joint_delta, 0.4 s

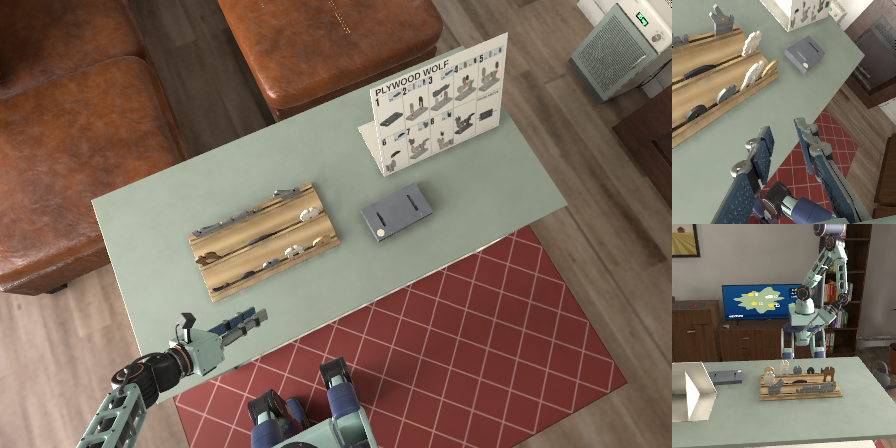R joints -61 27 -35 132 -45 49 88, 382 -36 216, 17 -74 -65, -46 -64 61, 30. Torso joints 366. Base. Camera 270 -198 1153, 24 -11 -96, -43 -90 0

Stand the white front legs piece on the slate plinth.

R567511470474550447550500 B500500500
